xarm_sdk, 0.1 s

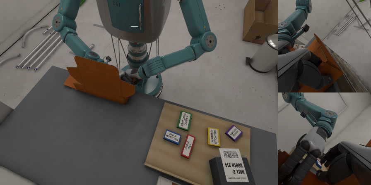R 478 140 858, 19 59 -78, 14 77 62, 21, tips 16 33 122, 21 69 125, 4 70 126. L 413 128 800, 7 -9 -99, -3 100 -9, 5, tips 18 -37 124, 21 -56 124, 5 -57 122. Base. Camera 855 351 1499, -49 -20 -85, -34 94 -3
right.set_servo_cartesian([478.4, 139.8, 857.7, 141.8, 3.7, 167.0])
right.set_gripper_position(184)
right.move_thumb(16.1, 33.3, 122.2)
right.move_index(21.0, 68.8, 125.5)
right.move_middle(3.9, 69.5, 125.6)
left.set_servo_cartesian([413.2, 127.8, 799.6, -174.6, 4.1, -178.1])
left.set_gripper_position(42)
left.move_thumb(18.5, -36.6, 123.9)
left.move_index(20.6, -55.7, 124.1)
left.move_middle(4.7, -57.0, 122.4)
base.move(0.0, 0.0, 0.0)

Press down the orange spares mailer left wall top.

right.set_servo_cartesian([477.6, 139.7, 847.8, 142.2, 3.7, 167.0])
right.set_gripper_position(279)
right.move_thumb(15.1, 22.3, 125.2)
right.move_index(21.0, 69.0, 125.5)
right.move_middle(3.8, 69.7, 125.7)
left.set_servo_cartesian([414.6, 126.7, 802.1, -174.5, 4.2, -178.1])
left.set_gripper_position(0)
left.move_thumb(18.6, -54.1, 117.7)
left.move_index(20.2, -45.8, 120.0)
left.move_middle(4.8, -52.6, 120.1)
